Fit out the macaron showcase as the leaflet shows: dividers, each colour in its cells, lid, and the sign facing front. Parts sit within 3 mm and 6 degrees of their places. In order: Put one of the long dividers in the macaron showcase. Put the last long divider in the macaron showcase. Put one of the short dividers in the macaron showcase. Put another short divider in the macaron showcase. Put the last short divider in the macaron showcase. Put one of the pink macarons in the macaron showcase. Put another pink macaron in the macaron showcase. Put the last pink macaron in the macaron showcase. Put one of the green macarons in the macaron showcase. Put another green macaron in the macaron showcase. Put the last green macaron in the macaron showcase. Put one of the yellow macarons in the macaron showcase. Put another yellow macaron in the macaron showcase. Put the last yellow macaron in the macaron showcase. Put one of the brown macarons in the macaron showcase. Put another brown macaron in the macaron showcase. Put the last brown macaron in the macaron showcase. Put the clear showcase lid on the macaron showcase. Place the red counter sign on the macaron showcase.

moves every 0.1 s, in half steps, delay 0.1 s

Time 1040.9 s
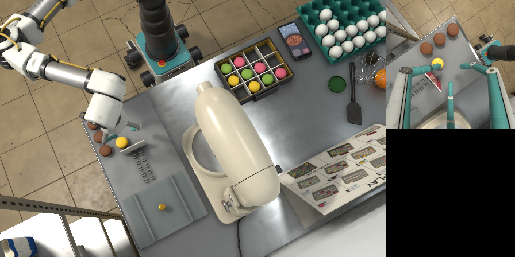C574 R432772328492598516560492580056t500465699i530517699m470517699e365710373

R487538491
R497534500
R500528503
R501520501
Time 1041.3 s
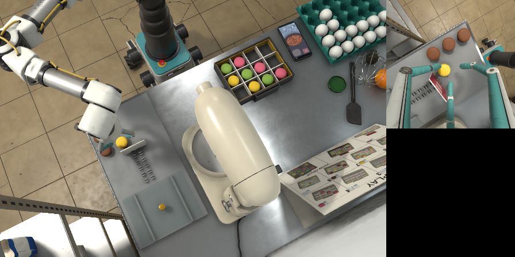C574 R428779324492598516555491583056t500465699i530517699m470517699e364714373

R500514503
hold
hold
hold
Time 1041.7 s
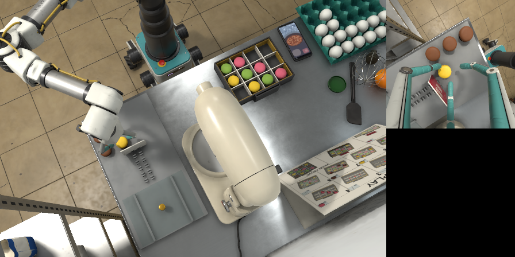C574 R428783324492598515555492583056t500465699i530517699m470517699e363715373

R502508504
R500520503
R500526503
R500522503
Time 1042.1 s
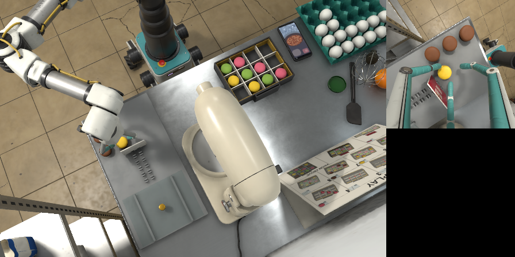C574 R428785324492599515555491583056t500465699i530517699m470517699e363716373

R500516503
R500510503
hold
hold
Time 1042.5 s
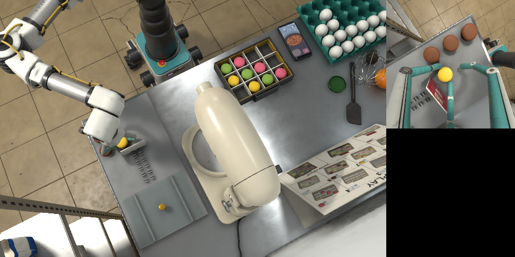C574 R427788324492599515555492583056t500465699i530517699m470517699e363717373

hold
Rt500503500i498499500m502499500
Rt500505500i496498500m504498500
Rt500505500m504498500
Rt500504500i496498500m504498500
hold
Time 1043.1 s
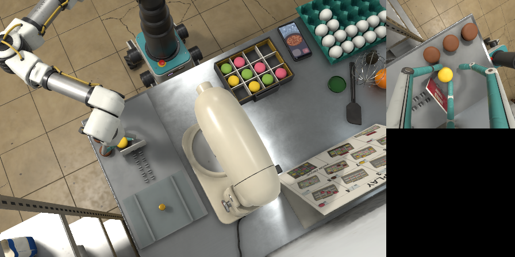C574 R427789324492599515555492583048t500470699i526516699m473516699e363717373

Rt500503499i496497499m505497499
Rt500505499i496497499m506495499
hold
hold
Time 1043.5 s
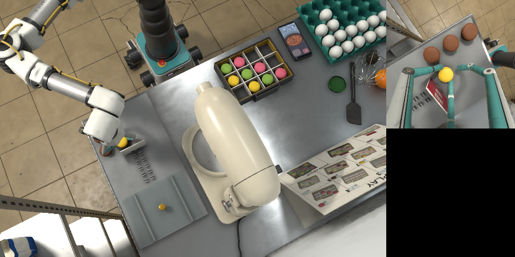C574 R427788324492599515555492583043t500472699i522513698m475516699e363717373

hold
R503490503
R502482504e503488500
R502466504
R502452504m504494498
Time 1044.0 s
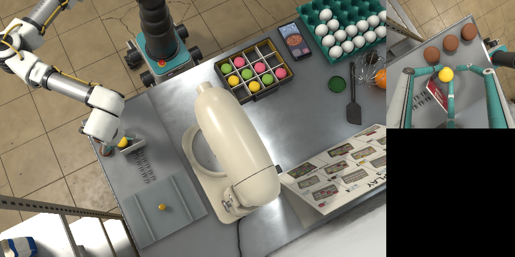C574 R428787324492599515555491583041t500472699i521512698m475516700e363717373

R510436510500502500500
R526424519500506500500
R554428536500510500500
R578442554501512501500
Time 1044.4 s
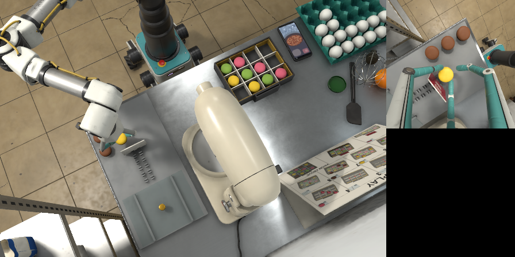C574 R429778325493599515556491582041t500472699i521512698m475516699e364713373

R599466567501514501500e542474487
R607482572500516500500e548476484
R610490575500516500500e549478485
R610494575500518500500
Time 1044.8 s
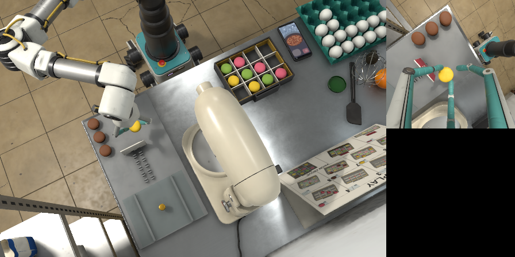C574 R445771335493599516563492577041t500472699i521512698m475516699e371708371

R610494575501518499500m503494499
R611496578501520499500
R611496578501520499500e567482486
R610496575501520499500e575480487
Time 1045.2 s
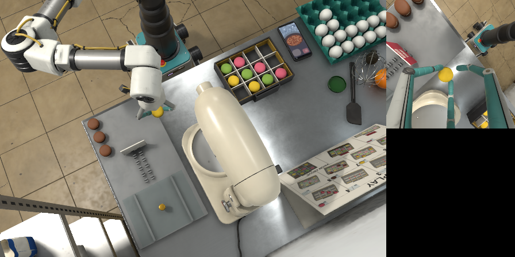C574 R464770348495599516571492570041t500472699i521512698m475515699e382705367

R610496575501522499500e573478492
R610496575500522500500
R609494577500522500500
R612496576499520499500
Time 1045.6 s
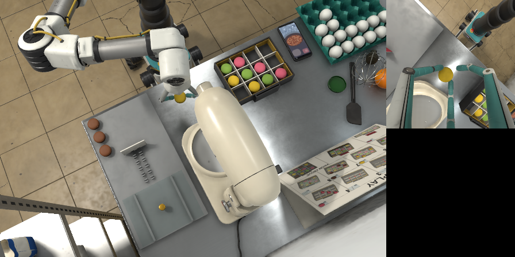C574 R484770361497598517580492560041t500472699i521512698m475515699e396701366

R610496575500522497500e588484502
R610496575500522497500e585482508
R610494575501522499500e594480513
R609496577501520499500
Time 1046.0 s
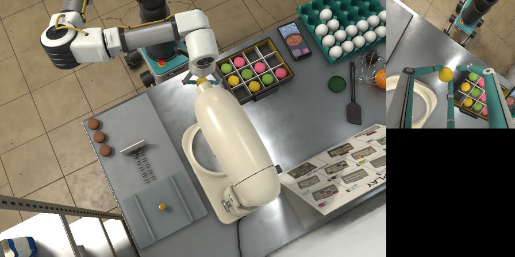C574 R504769374499599517587492549041t500472699i521512698m475515699e413697366

R610496575500520500500
R609496577499520499500
R610496575499520499500e599490532
R610496575500518497500e598492536
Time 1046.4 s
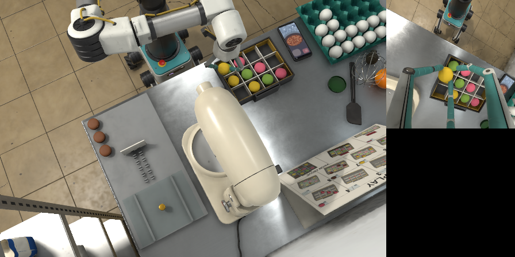C574 R523769387501599517592492538041t500472699i521512698m475515699e431695370

R610494575500516497500e599492543
R609496577500516497500e601498547
R606498574500514500500e594504552
R599498570500514500500e590508553
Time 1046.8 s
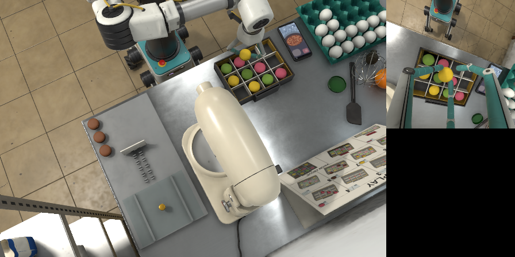C574 R543768399503599517596492528041t500472699i521512698m475515699e449693377

R586502560499510499500e580510549
R570508548500508497500e564512540
R548518534
R529526522
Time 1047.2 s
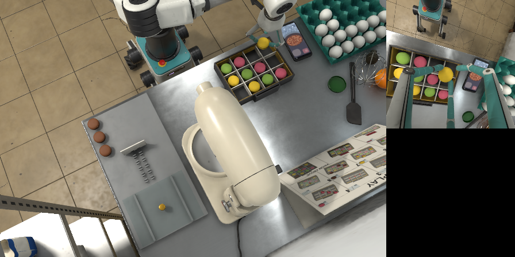C574 R559769410504599517597492521041t500472699i521512698m475515699e464694387

R515528511
R504526504
R500520503
R499514501
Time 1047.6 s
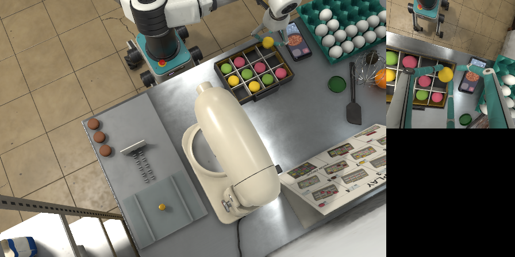C574 R563774413505598517597491520041t500472699i521512698m475515699e468697388

hold
hold
hold
hold
hold
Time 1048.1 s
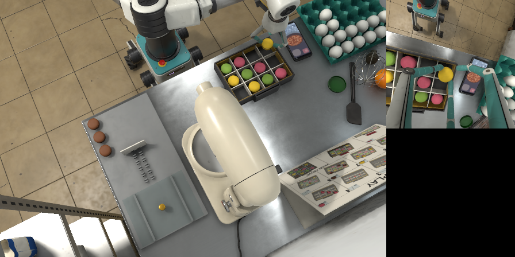C574 R563776412506598517597491521041t500472699i521512698m475515699e468698387

hold
R499500501
hold
hold
R500498503
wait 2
R500508506
R500518506
R500526506
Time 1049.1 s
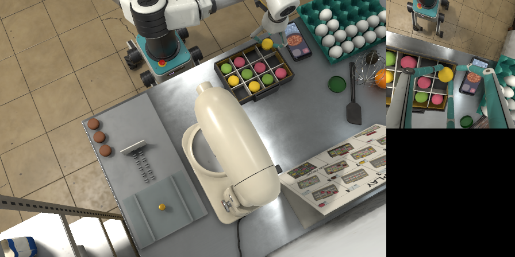C574 R563776412506598517597491520041t500472699i521512698m475515699e468698387

R500526503
R500522503
R500516503
hold
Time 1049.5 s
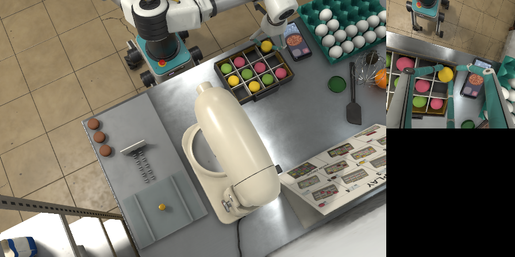C574 R563781413505598517597491521041t500472699i521512698m475515699e468701387

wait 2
Rt500503499m503496499
Rt500501500m501499500
Rt500499500m499500500
Rt500499500i501501500m499500500
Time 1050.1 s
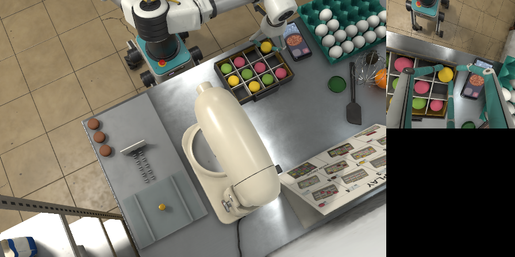C574 R563782413506598517597491521042t500471699i521512698m474516700e468701386

Rt500498500i502501500m498501500
Rt500498500i503502500m498501500
Rt500495500i506504500m496502500
Rt500496500i507504501m498501500
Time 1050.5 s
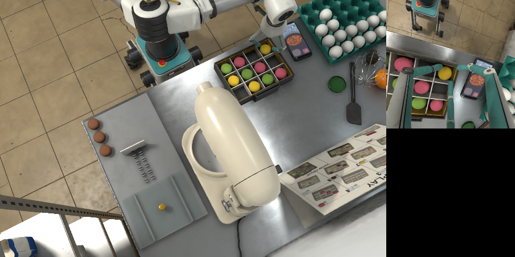C574 R563782413506598517597491521048t500469699i523513698m472517700e468701386

hold
hold
Ri501501500
Ri501501500
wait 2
R500490503
R500480503e500488506
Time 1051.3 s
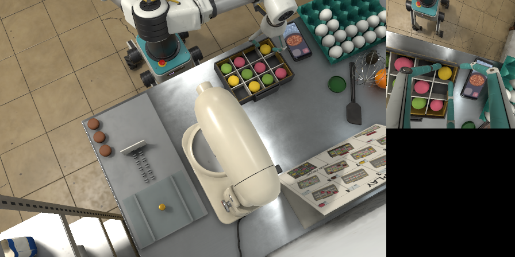C574 R563782413506598517597491521056t500465699i530518699m470518700e468701386

R497464500
R489452498
R466450487499498501500
R438454475499494501500
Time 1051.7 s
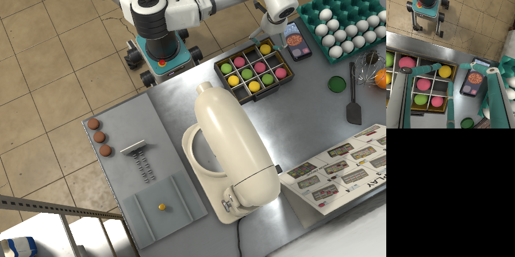C574 R562777412506598517597491520056t500465699i530518699m470518700e467698387

R411468464497490500500e420472456
R394480456497488500500e403478449
R382490451496486502500e396486447
R379496451497486503500e395492452
